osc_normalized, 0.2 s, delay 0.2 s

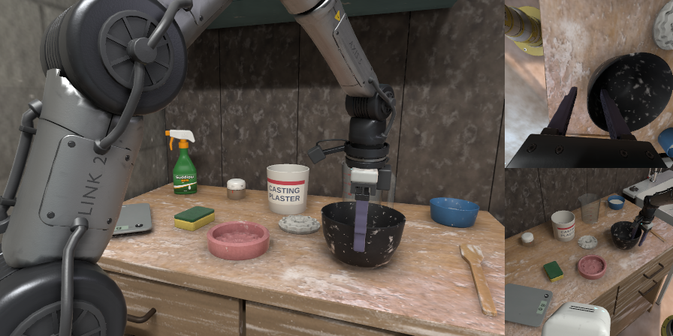R 438 -203 927, 14 1 -99, 99 0 14, 44. Camera -139 -206 1161, 92 33 -20, 34 -94 0

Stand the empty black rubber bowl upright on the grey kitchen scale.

[0.000, 0.000, -0.002, 0.000, 0.000, 0.000, 0.89]
